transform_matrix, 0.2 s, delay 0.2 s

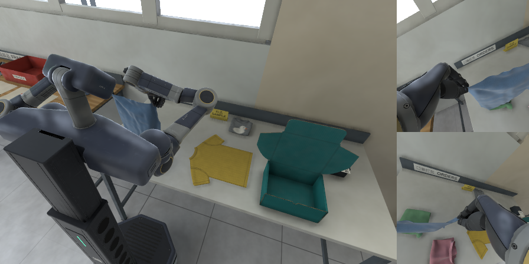R 433 -19 341, 7 15 -99, 91 -42 0, 0, tips 14 43 125, 21 51 126, 4 48 126, -12 47 121, -28 49 110. L 435 250 338, 19 -26 -94, -98 0 -20, 0, tips 15 -42 125, 22 -52 126, 4 -50 125, -12 -47 122, -28 -49 109. Base. Camera -325 -495 923, 72 22 -66, 33 -94 4
right matrix: 0.418 0.906 0.067 0.433 0.893 -0.423 0.152 -0.019 0.166 -0.004 -0.986 0.341; gripper: 0.000; thumb: 0.014 0.043 0.125; index: 0.021 0.051 0.126; middle: 0.004 0.048 0.126; ring: -0.012 0.047 0.121; little: -0.028 0.049 0.110
left matrix: -0.050 -0.980 0.195 0.435 -0.965 -0.003 -0.264 0.250 0.259 -0.201 -0.945 0.338; gripper: 0.000; thumb: 0.015 -0.042 0.125; index: 0.022 -0.052 0.126; middle: 0.004 -0.050 0.125; ring: -0.012 -0.047 0.122; little: -0.028 -0.049 0.109
base: 0.000 0.000 0.000

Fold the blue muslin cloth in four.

right matrix: 0.416 0.906 0.072 0.427 0.894 -0.423 0.151 -0.017 0.167 0.002 -0.986 0.343; thumb: 0.016 0.052 0.122; index: 0.020 0.044 0.124; middle: 0.005 0.044 0.124; ring: -0.013 0.047 0.122; little: -0.028 0.050 0.109
left matrix: -0.051 -0.979 0.200 0.429 -0.964 -0.004 -0.264 0.252 0.259 -0.206 -0.944 0.340; gripper: 0.001; thumb: 0.016 -0.054 0.121; index: 0.021 -0.043 0.123; middle: 0.004 -0.048 0.125; ring: -0.013 -0.048 0.122
base: -0.073 0.040 -0.002
